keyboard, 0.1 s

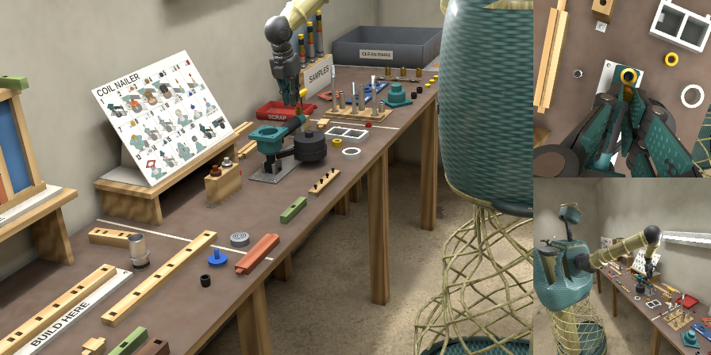R 20 647 1992, 10 98 18, 87 0 -49, 11. Base. Camera 845, -4 42 91, 100 9 0

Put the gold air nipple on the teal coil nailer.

> d3 f2 w4 k1 x11
